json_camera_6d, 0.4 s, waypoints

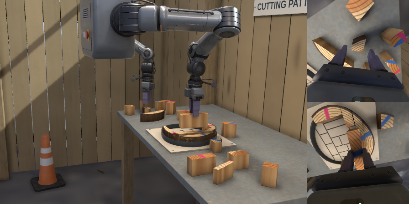R 190 50 1518, -1 98 21, 26 21 -94, 30. L -39 -7 2022, -2 98 22, 27 -20 94, 64. Base. Camera 520, 1 -98 -21
{"right": {"position": [0.190, 0.050, 1.518], "rotation": [0.966, -0.045, 0.254, 0.258, 0.208, -0.943], "gripper": 0.030}, "left": {"position": [-0.039, -0.007, 2.022], "rotation": [-0.963, -0.073, 0.259, 0.268, -0.204, 0.941], "gripper": 0.064}, "base": [0.000, 0.000, 0.000]}

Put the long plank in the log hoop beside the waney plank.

{"right": {"position": [0.190, 0.050, 1.528], "rotation": [0.948, -0.058, 0.314, 0.319, 0.205, -0.925], "gripper": 0.022}, "left": {"position": [-0.039, -0.007, 2.021], "rotation": [-0.963, -0.072, 0.259, 0.268, -0.204, 0.942], "gripper": 0.064}, "base": [0.000, 0.000, 0.000]}
